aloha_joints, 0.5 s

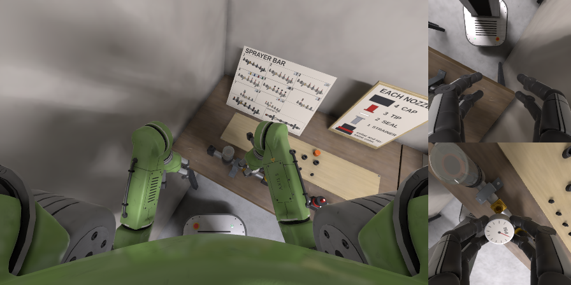R joints -11 -68 90 80 134 127 -147, 323 -152 136, 0 -1 -100, 38 -92 1, 34, tips 19 -25 146, 18 25 146, -18 24 146, -18 -25 146. L joints -13 -53 64 107 104 165 28, 296 150 168, 0 1 -100, -1 100 1, 60, tips 18 38 147, 18 -38 147, -18 -38 147, -18 38 147. Torso joints 830. Base. Head 0 63. Camera 92 0 807, 45 0 -89, 0 -100 0
[-0.222, -0.919, 1.122, 1.859, 1.823, 2.879, 0.484, 0.47, 0.018, 0.038, 0.147, 0.018, -0.038, 0.147, -0.018, -0.038, 0.147, -0.018, 0.038, 0.147, -0.189, -1.179, 1.564, 1.392, 2.346, 2.220, -2.563, 0.27, 0.019, -0.025, 0.146, 0.018, 0.025, 0.146, -0.018, 0.024, 0.146, -0.018, -0.025, 0.146, 0.830, 0.000, 0.000, 0.000, 0.001, 1.101]

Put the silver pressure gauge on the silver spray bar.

[-0.222, -0.919, 1.120, 1.862, 1.823, 2.878, 0.484, 0.47, 0.018, 0.038, 0.147, 0.018, -0.038, 0.147, -0.018, -0.038, 0.147, -0.018, 0.038, 0.147, -0.187, -1.180, 1.547, 1.406, 2.348, 2.223, -2.597, 0.15, 0.019, -0.013, 0.142, 0.018, 0.006, 0.140, -0.018, 0.006, 0.140, -0.018, -0.005, 0.139, 0.830, 0.000, 0.000, 0.000, 0.001, 1.101]
